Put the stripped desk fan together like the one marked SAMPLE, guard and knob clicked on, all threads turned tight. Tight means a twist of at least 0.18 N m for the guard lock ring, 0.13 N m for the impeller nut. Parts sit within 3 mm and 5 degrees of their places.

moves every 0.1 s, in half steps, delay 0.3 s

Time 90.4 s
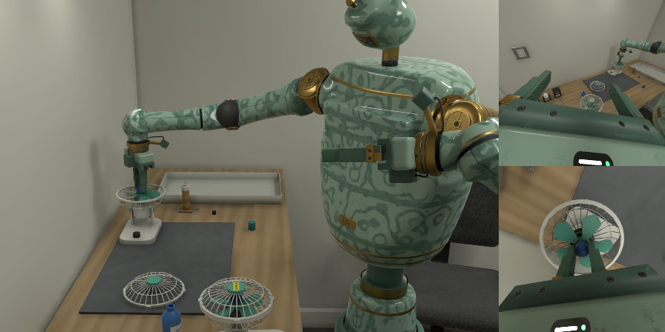C518 R413660670501600500545500411024e485598674 L534567472415517549552524582110e636602464

R498504499500616500500
R499504502500614500500
R499504502500614500500
R497504501500614500500
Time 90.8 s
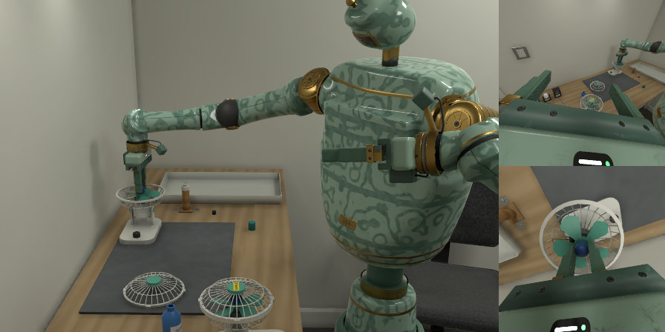C518 R413660670501600500464501407024e484598674 L534567472415517549552524582110e636602463

R497504501500614500500
R499504502500614500500
R499502502500614500500
R499500502500608500500
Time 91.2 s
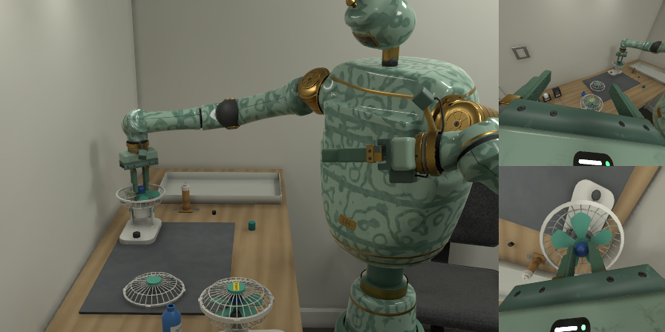C518 R413660670501600500407501464024e484597674 L534567472415517549552524582110e636602464

R499500502500568500500
hold
hold
hold
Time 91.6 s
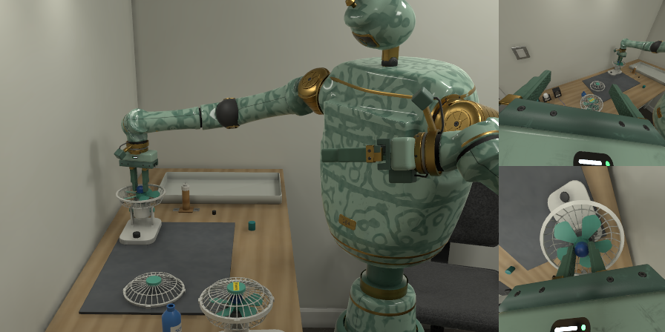C518 R413660670500600500408500539024e484597674 L534567472415517549552524582110e636602463

R501498503500468500511
R501498503500432500500
R499498502500406500500
R500496500500394500500
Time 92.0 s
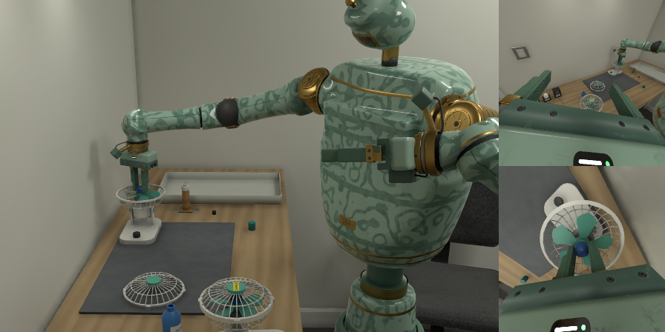C518 R413660670500600500409500541024e485597674 L534567472415517549552524582110e636602463

R500498500500388500500
R500498500500384500500
R500500500500384500500
R500500500500386500500
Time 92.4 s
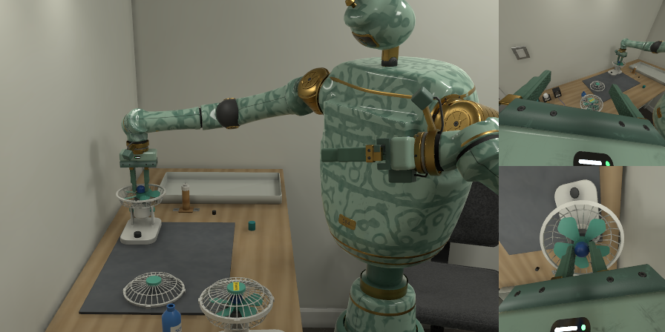C518 R413660670500600500407500464035e485597674 L533567472415517549552524582110e636601463

R500500500500386500500
R500498500500386500500
R502500501500386500500
R502500501500384500500
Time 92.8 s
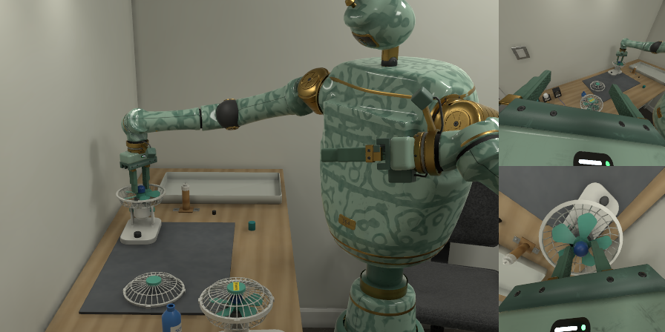C518 R413660670500600500455500411035e484598674 L534567472415517549552524582110e636602463

R500500500500386500500e500496500
R500500500500386500500
R502498501500388500500
R502498501500386500500
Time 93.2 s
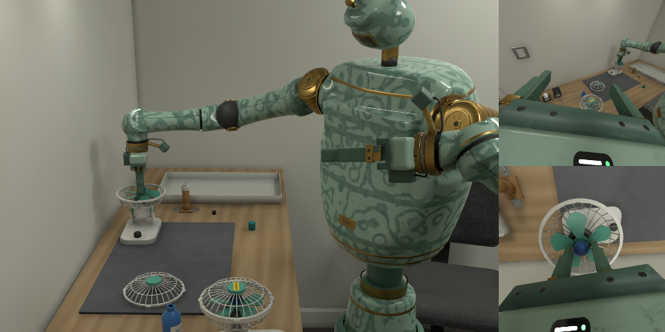C518 R413660670500600500536500407035e485598674 L534567472415517549552524582110e636601464

R500498500500384500500
R500500500500386500500
R500500500499388502500
R500500500499386502500
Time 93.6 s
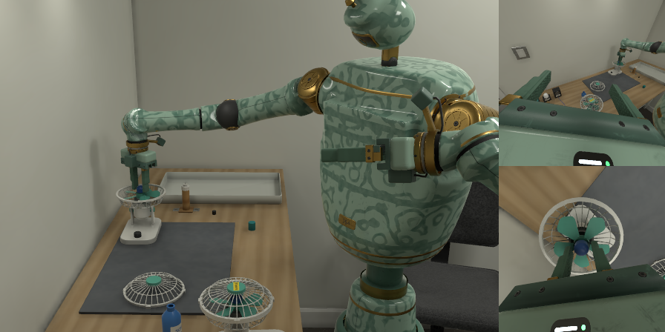C518 R413660670501600500593499463035e484598673 L534567472415517549552524582110e636601464

R499500502500384500500
R500498500500386500500
R500498500500386500500
R502500501502388501500
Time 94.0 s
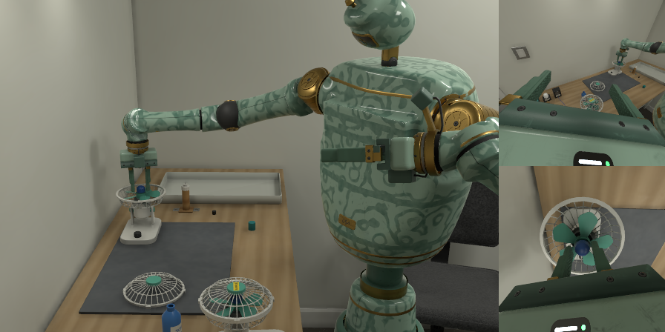C518 R413660670500600500590500543035e484599673 L534567472415517549552524582110e636601464

R502500501499386502500
R501500503499394502500
R499498502500430500500
R500498500
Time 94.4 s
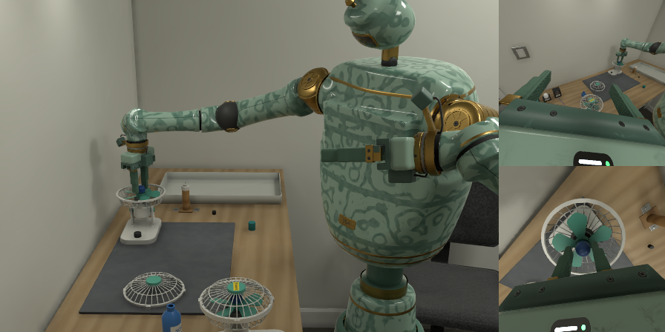C518 R413660670501600501529499596035e485599673 L534567472415517549552524582110e636601464

R501498498500496500500
hold
hold
R499504502500532500485
